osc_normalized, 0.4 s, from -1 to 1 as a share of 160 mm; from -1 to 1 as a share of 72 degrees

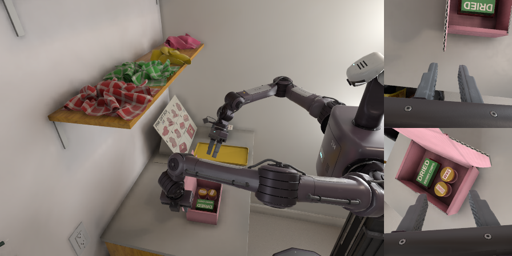R 584 -145 197, 23 57 -79, 54 -75 -38, 57. L 648 185 177, 0 -31 -95, -100 -2 1, 28. Base. Camera 433 752 911, 22 -82 -53, -97 -23 -5

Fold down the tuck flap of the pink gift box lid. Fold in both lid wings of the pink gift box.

[0.298, -0.036, 0.140, 0.371, -0.354, 0.327, -0.04, 0.002, 0.001, -0.002, 0.002, 0.000, 0.000, 0.49, 0.000, 0.000, 0.000]
